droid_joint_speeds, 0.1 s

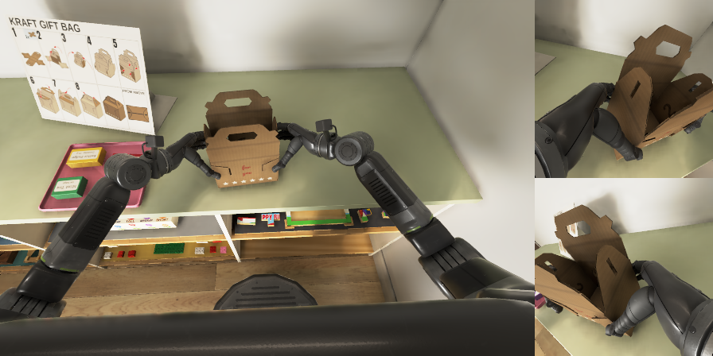R joints 23 27 -31 101 62 -46 37, 475 -29 882, -11 81 -57, 99 14 1, 96, tips 15 -16 120, 21 113 119, 4 110 121, -13 108 121, -28 106 101. L joints 12 36 -21 109 61 -43 42, 462 114 880, 3 -82 -57, -100 -3 0, 96, tips 15 19 119, 21 -115 119, 4 -109 123, -12 -106 121, -28 -104 102. Torso joints 312. Base. Head -2 57. Camera 74 -2 1388, 52 -2 -85, -4 -100 0

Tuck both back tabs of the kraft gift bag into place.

[-0.21, -0.03, 0.06, 0.24, -0.41, 0.04, 0.36, 0.00, 0.001, 0.019, 0.005, -0.001, -0.014, -0.003, -0.010, -0.012, 0.010, 0.000, 0.000, 0.000, 0.000, 0.000, 0.000, 0.07, 0.10, -0.04, -0.08, 0.38, -0.01, -0.31, 0.00, -0.001, -0.026, 0.003, 0.000, 0.019, 0.005, 0.000, 0.010, 0.008, 0.000, 0.009, 0.000, 0.000, 0.000, 0.000, 0.000, 0.000, 0.000, 0.00, 0.00, 0.00]
